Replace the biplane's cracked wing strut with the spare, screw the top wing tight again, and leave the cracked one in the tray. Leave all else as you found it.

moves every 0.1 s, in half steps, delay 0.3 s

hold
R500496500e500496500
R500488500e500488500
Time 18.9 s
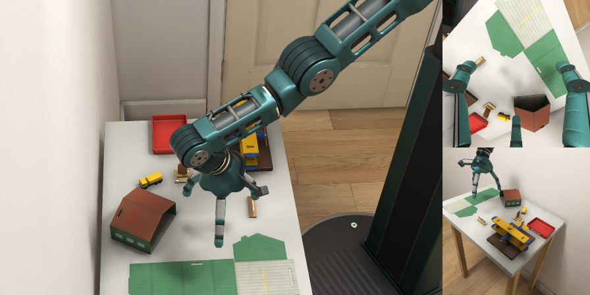C548 R512811488500600500412500453148t500416653i573542653m427542653e550728509

R500482500e500482500
R500486500e500484500
Re500494500
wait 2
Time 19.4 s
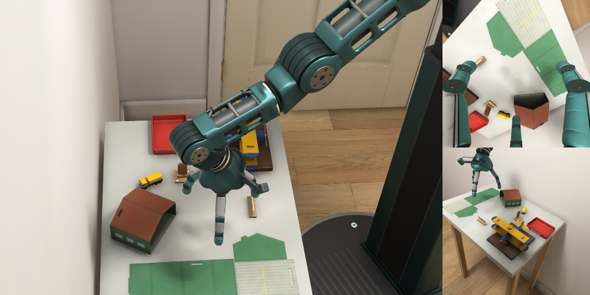C548 R512808488500600500412500453148t500416653i573542653m427542653e550726509

hold
B498500500
B490500500
B474500500
B459500500
B449500500
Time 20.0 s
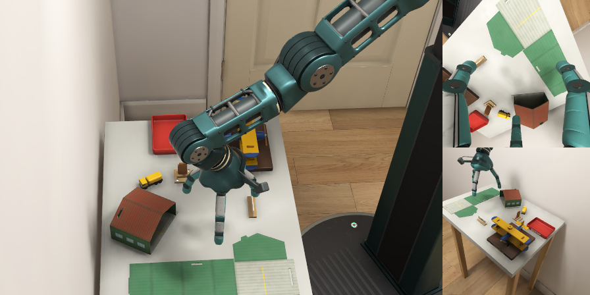C548 R512808488500600500412500453148t500416653i573542653m427542653e550725509

B447500500
B452500500
B464500500
R491506495 B481500500
hold
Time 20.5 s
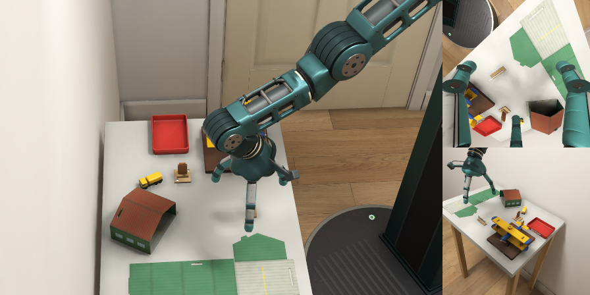C548 R530808498500600500412500453148t500416653i573542653m427542653e568725518

hold
hold
hold
hold
hold
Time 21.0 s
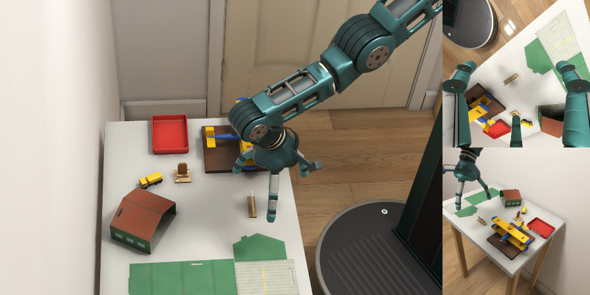C548 R538808502500600500412500453148t500416653i573542653m427542653e577725523

hold
hold
hold
hold
R492500501495494503500t500504500i497498500m503498500
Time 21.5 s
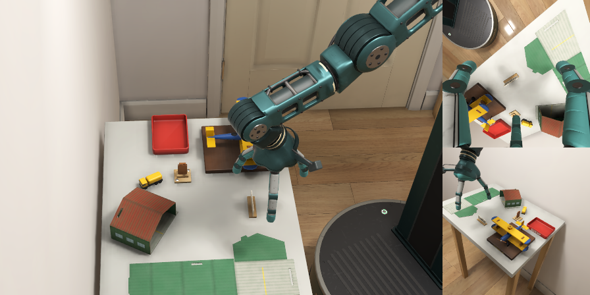C548 R539808502500600500412500453148t500416653i573542653m427542653e577725523

R480502502487484507500t500509500i492495500m508495500
R462504505480472512500t500512500i490494500m510494500
R448504507476462517500t500510500i491495500m509495500
R443502513474452520500t500507500i491495500m509495500
R447500521474444523500t500505500i491495500m509495500
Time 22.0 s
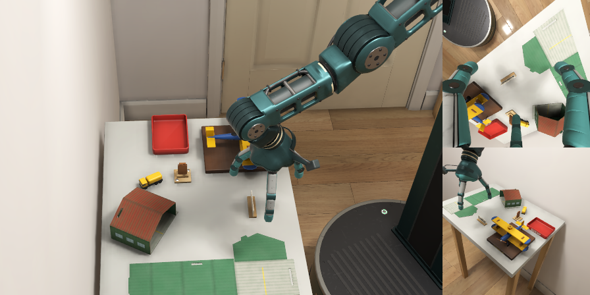C548 R536808502498600496414496449142t500420653i569540653m431540653e577727524

R453496536480434525500t500505500i491495500m509495500
R458494551486426527500t500506500i491495500m509495500
R472494573497418526500t500507500i490495500m509495500
R487496590505414525500t500508500i490494500m510494500
R502498599515420520500t500508500i490494500m510494500
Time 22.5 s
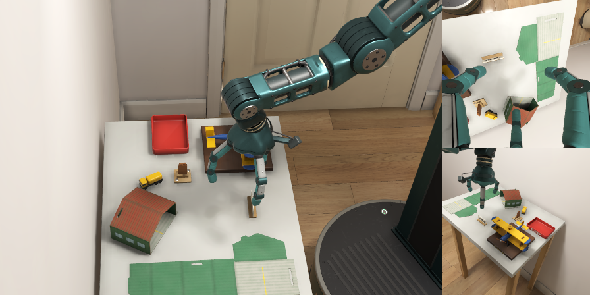C548 R523808506489595471448469420111t500433653i554531653m446531653e580735533

R514498604523426513500t500508500i490494500m510494500
R522498603528436510500t500508500i490494500m510494500
R526496601531442507500t500508500i489494500m511494500
R530494599534448502500t500511500i489494500m511494500
R528492595534454499500t500512500i489493500m511493500
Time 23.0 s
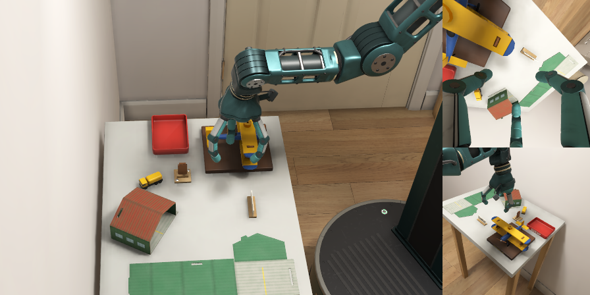C548 R520807529494595470519471406081t500445653i540523653m460523653e591747545

R525492574528466500500t500512500i495497500m507496500
R518494551518478500500t500513499i494497499m506497499
R510496526510490500500t500513499
Rt500504499i494496498m506497498
R500500500501500498500t500511496i482489492m518490492
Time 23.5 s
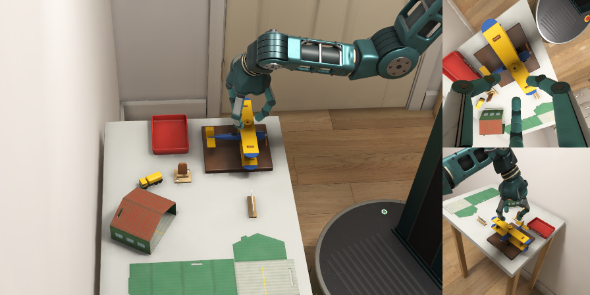C548 R527805555499600497560498420045t500463653i525514653m476514653e604755552

Rt500503500i500500501m500500501
R498500499500500500500t500507499i494497498m505497498
Rt500514495i488493493m512493493
Rt500499501i506503502m494503502
Rt500494503
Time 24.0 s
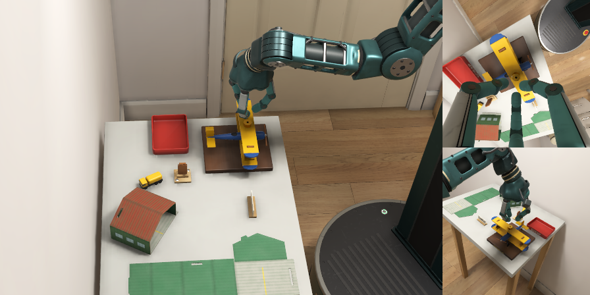C548 R528805558500600500562500422018t500477650i512507649m488507649e604755552

hold
hold
R502502501500514500500
R502506501500534500500
R502510501500558500500
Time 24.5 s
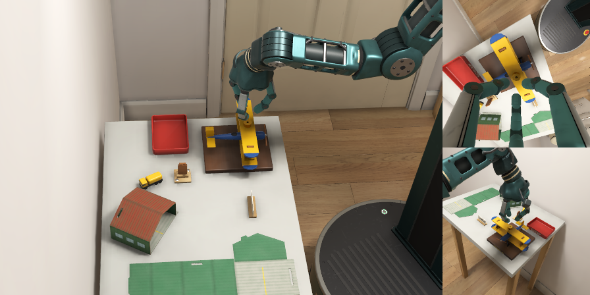C548 R528805558500600500562500422028t500476652i519511652m481511652e604755552

R502514501500578500500
R502518501500590500500
R502520501500592500500
R500520503500594500500
R499520502498594499500
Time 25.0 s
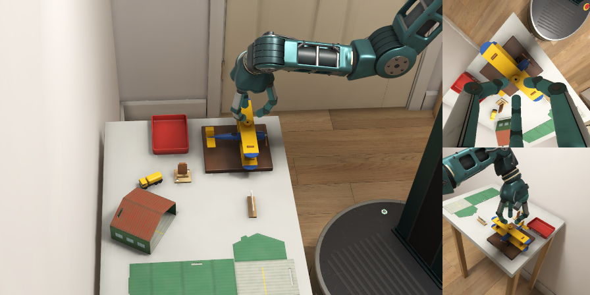C548 R528807558500600500529500404032t500476653i521512652m479512652e599753551

R499520502498590499500
R499520502500582500500
R500524500500556500500
R500524500500530500500
R500516500500512500500
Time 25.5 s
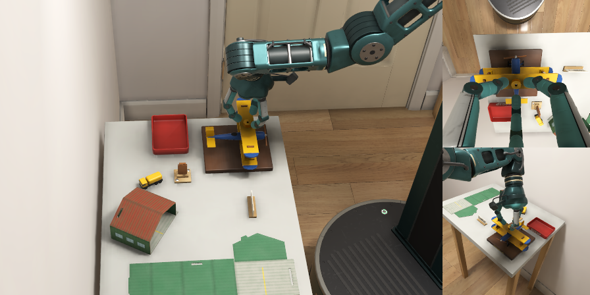C548 R529812558500600499449499414032t500476653i521512652m479512652e584743551

hold
hold
hold
hold
Ri501501501
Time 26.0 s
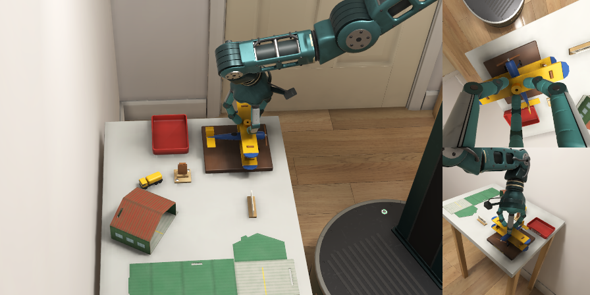C548 R528816558500600500427500432031t500476653i520512652m479512652e578737552

Rm499501501
Ri502501501
hold
Rm498501501
hold
R500502500
R500500500t500503500i499500501m501500501
Rt500509500i494496501m506496501
R497500500t500508500i494497500m506497500
Rt500507497i491495496m509495496
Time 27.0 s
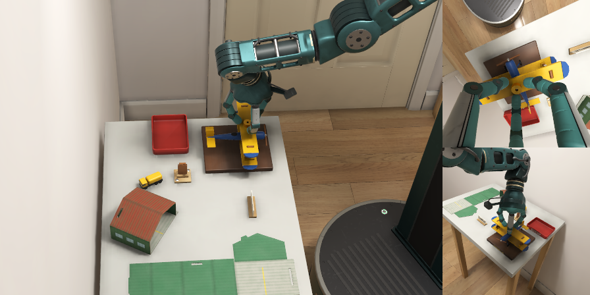C548 R528816558500600500427500432031t500476653i521512652m479512652e578737552

Rt500507497i489494495m511494495
Rt500507497i490494495m510494495
Rt500508497i489494495m510494495
Ri489493495m511494495
R500500500t500509496i488493494m512493494
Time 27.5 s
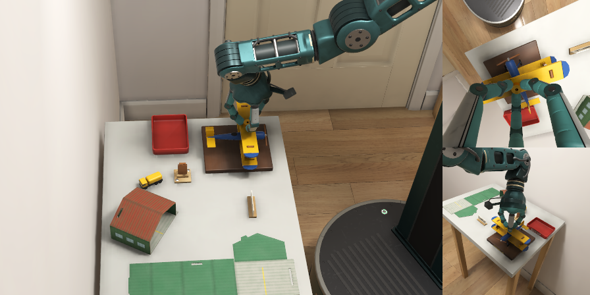C548 R528816558500600500427500431015t500484651i514508652m486508651e578737552

R500502500t500510496i487492493
R500504500t500510495i486491492m514492492
R500506500500490500500t500511494i485491491
R500508500500472500500t500512494i484490491m516491491
R498508499500436500500t500513494i483490490m516490490
R498508499500404500500t500513493i482489489m517490489
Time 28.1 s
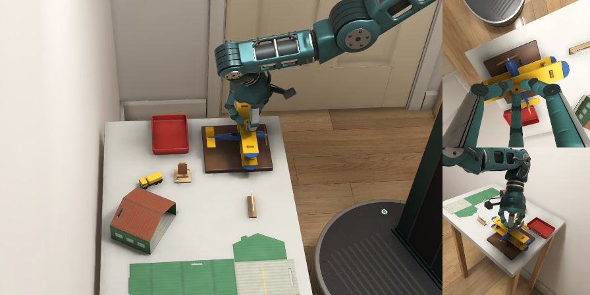C548 R528816558500600500428500431014t500485652i514508652m487508652e577737552

R500508500500384500500t500514493i481489489m518489489
R501506498502380501500t500515492i480488487m519489488
R501504498502380501500
R501504498500382500500t500516491i479487486m521488486
R503502500500382500500t500517491i478486486m522487486
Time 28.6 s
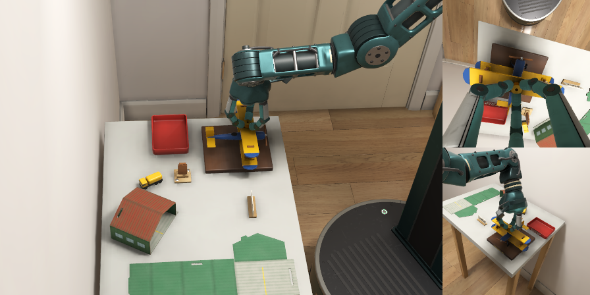C548 R528816558500600499491499400013t500485651i514508651m487507651e588746550

R503502500500382500500t500518490i477486484m523487485
R503502500500384503500t500519490i476485484m523486484
R502502501500392503500t500520489i475485483m524485483
R502500501500426503500i475484482m525485482
R500500500499466502500t500521488i474484481m526484481
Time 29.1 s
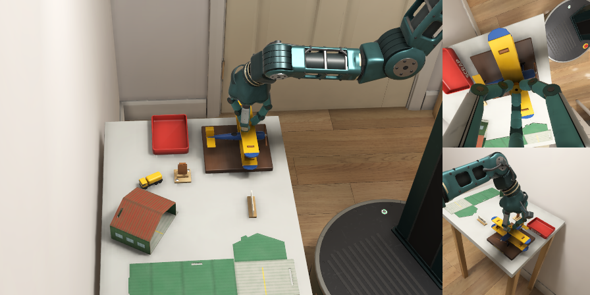C548 R528816558501600500587499450013t500486651i513508651m487507651e609757554

R500500500500492500500t500522487i473483480m527484480
Ri472483479m528483479
Rt500523486i471482478m529483478
Rt500520489i474484482m525485482
R502498501t500509496i488493494m511493494
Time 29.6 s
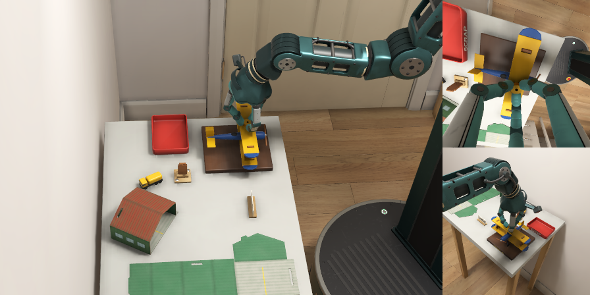C548 R528816558500600500598500481013t500486651i513508651m487507651e611758556

R502496501500502500500t500499500i500500501m500500501
R502496501500534500500t500499500i501500500m499501500
R502496501498574499500t500499499i501501499m499501499
R500498500500604500500t500499499i502501499m499501499
R498498499500616500500t500497499i504502499m497502499
R498500499500622500500t500491500i508504500m493504500
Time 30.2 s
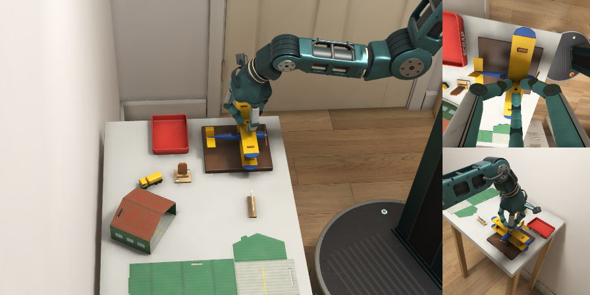C548 R528816558500600500594500466018t500483652i515508652m485509652e611758556

R498500499500624500500t500491501i507504501
R497500500501624498500t500502501i498499501m502499501
R497500500501622498500t500510501i494496501m506496501
R498500499500622500500t500501500i499499500m501499500
R500500500500622500500t500504498i493496497m507496497
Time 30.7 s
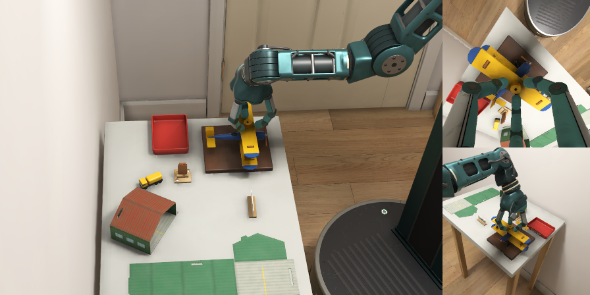C548 R528816558500600499517499401034t500474652i521512652m478512652e598753551

R500498503501596498500t500504500i496498500m504498500
R500498503501550498500t500505499i496498499m504498499
R500502500500488500500t500506498i493496497m507496497
R500504500500428500500i492495495
R500502500500392500500
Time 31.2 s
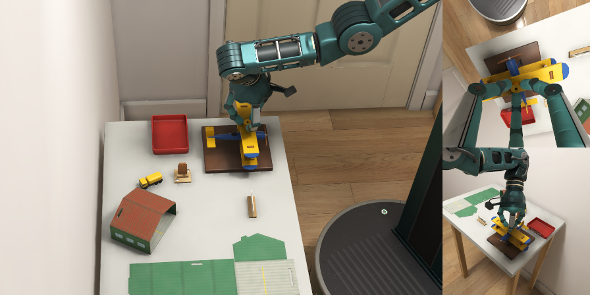C548 R528816558500600500428500431017t500483652i515509652m486508652e578737551

R501502498500378500500t500506497i492495495m507496496
R500502500500376500500t500507497i491495495m509495495
R500500500500376500500t500508496i490494494m510494494
R502500501502376501500
R503500500500376503500
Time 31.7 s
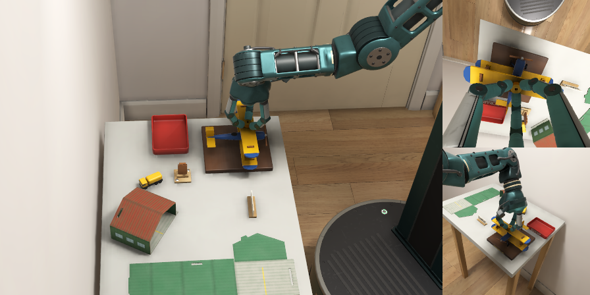C548 R528816558500600499495499400015t500484651i514508651m487508651e589747550

R503500500499380502500
R502500501500386500500
R502500501500404503500t500505498i493496497m506497497
R500498503500444503500t500501499i498499499m502499499
R502498501499492502500t500499500i501500500m499500500
